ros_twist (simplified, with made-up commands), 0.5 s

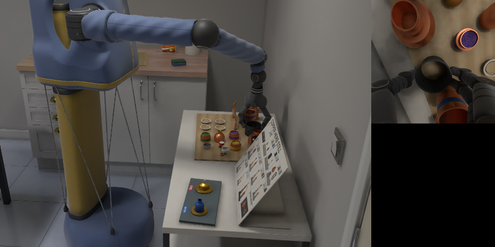R 823 107 64, 0 0 -100, -100 7 0, 73, tips 0 -48 176, 15 47 178, -15 47 178. Base. Camera 1086 -1845 994, -28 86 -43, 95 32 2

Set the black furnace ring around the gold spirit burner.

twist: {linear: {x: -0.004, y: -0.021, z: 0.110}, angular: {x: 0.00, y: 0.00, z: -0.03}}
gripper: {position: 0.058}
thumb: {thumb_x: 0.000, thumb_y: 0.000, thumb_z: 0.000}
index: {index_x: 0.000, index_y: 0.000, index_z: 0.000}
middle: {middle_x: 0.000, middle_y: 0.000, middle_z: 0.000}
cmd_vel: {linear: {x: 0.000, y: 0.000}, angular: {z: 0.000}}
